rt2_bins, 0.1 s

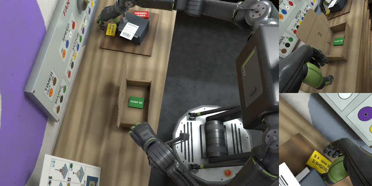R 629 -427 828, -2 0 -100, 100 -1 -2, 58, tips 15 11 125, 21 83 125, 4 84 125, -12 85 122, -27 87 109. L 441 154 939, 4 -5 -100, -52 85 -6, 34, tips 15 -22 124, 21 -71 125, 4 -72 125, -12 -72 121, -27 -74 109. Base. Camera 461 416 1973, 1 -39 -92, -100 -3 1

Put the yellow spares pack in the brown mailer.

0 128 128 128 128 128 128 97 128 128 128 128 128 128 128 128 128 128 128 128 128 128 128 128 128 128 128 128 128 163 128 128 128 128 128 128 128 128 128 128 128 128 128 128 128 128 128 128
